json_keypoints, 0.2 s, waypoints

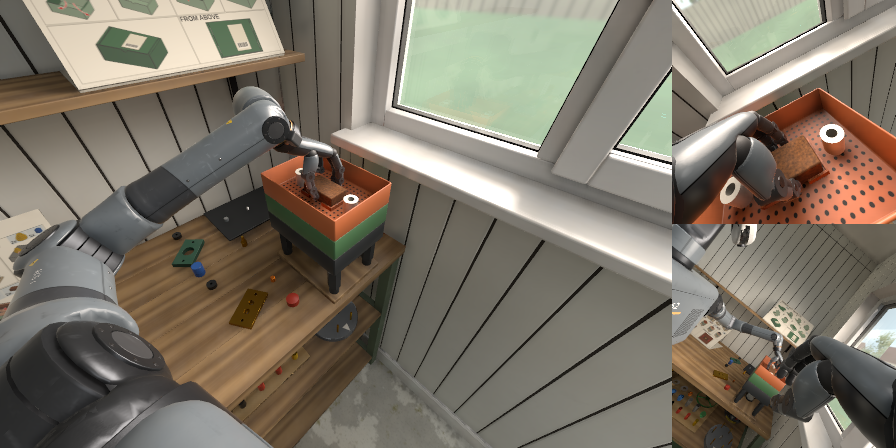R 360 -205 440, 11 57 -82, 14 80 58, 24, tips 16 26 124, 25 67 124, 6 67 125, -13 40 66. L 567 325 252, -5 -22 -97, -97 26 0, 46, tips 17 -14 124, 26 -77 125, 6 -76 125, -14 -43 56. Base. Head 30 42. Camera 123 42 613, 64 37 -67, 50 -87 0
{"right": {"points": [347.9, -273.5, 537.9, 357.4, -223.2, 427.2, 363.6, -187.7, 452.6], "thumb": [16.4, 26.5, 123.7], "index": [25.4, 67.3, 124.3], "middle": [5.6, 66.8, 124.6], "ring": [-13.1, 40.3, 66.3]}, "left": {"points": [573.5, 350.9, 368.8, 535.1, 333.3, 251.8, 599.0, 316.2, 252.0], "thumb": [16.9, -13.9, 123.6], "index": [26.2, -76.6, 125.0], "middle": [5.6, -76.4, 124.8], "ring": [-13.6, -43.1, 56.2]}, "base": [0.0, 0.0, 0.000], "head": [0.522, 0.733]}

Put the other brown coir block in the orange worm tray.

{"right": {"points": [347.9, -273.4, 537.9, 357.4, -223.1, 427.2, 363.6, -187.7, 452.6], "thumb": [16.6, 25.8, 123.7], "index": [25.4, 68.0, 124.3], "middle": [5.6, 66.5, 124.7], "ring": [-13.2, 40.3, 66.4]}, "left": {"points": [573.5, 350.8, 369.7, 534.5, 333.5, 252.6, 599.9, 316.1, 252.9], "thumb": [16.9, -12.6, 123.7], "index": [26.3, -77.8, 125.0], "middle": [5.6, -77.6, 124.9], "ring": [-13.5, -43.2, 56.2]}}
